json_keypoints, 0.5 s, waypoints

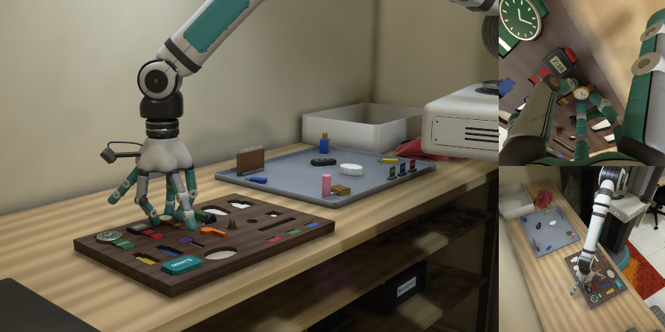R 604 309 818, 0 0 -100, -18 -98 0, 28, tips 0 -23 147, 113 -37 129, 13 17 147, -13 17 148, -112 -37 129. Base. Camera -108 1140 1179, 52 -82 -24, -85 -53 -1
{"arm": {"points": [603.7, 308.3, 938.3, 608.0, 332.0, 818.4, 599.5, 285.2, 818.3], "thumb": [0.0, -23.3, 147.4], "index": [113.2, -36.9, 128.8], "middle": [12.7, 16.7, 147.4], "ring": [-13.1, 16.5, 147.6], "little": [-112.2, -36.6, 129.4]}, "base": [0.0, 0.0, 0.000]}

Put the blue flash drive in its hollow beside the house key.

{"arm": {"points": [603.8, 308.3, 938.5, 609.1, 337.6, 818.5, 598.5, 279.5, 818.4], "thumb": [0.0, -28.1, 147.0], "index": [113.3, -37.1, 128.6], "middle": [16.1, 22.4, 146.4], "ring": [-16.5, 22.3, 146.5], "little": [-113.0, -36.7, 129.7]}}
